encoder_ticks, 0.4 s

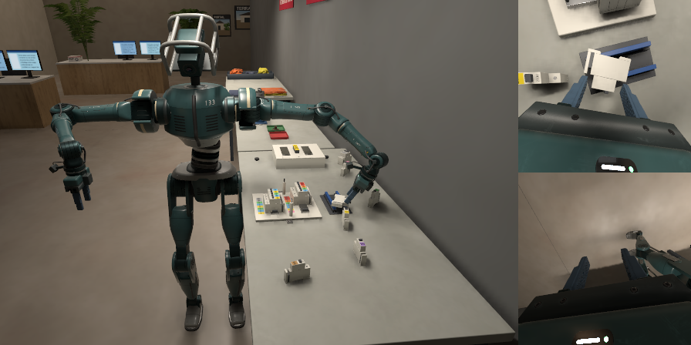R joints 109 91 -120 120 -96 81 -61, 330 -413 145, -1 -1 -100, -100 0 1, 58. L joints 71 86 -109 53 -56 86 -159, 233 635 67, -21 -41 -89, -89 45 1, 60. Torso joints 488. Base. Camera 1430 165 752, -91 6 -42, 7 100 0
3286,3082,678,3409,955,2966,1356,58,2860,3030,810,2649,1412,3024,236,60,488,0,0,2048

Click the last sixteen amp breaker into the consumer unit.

3286,3081,679,3410,955,2966,1357,58,2821,2999,795,2618,1449,2994,213,30,488,0,0,2048
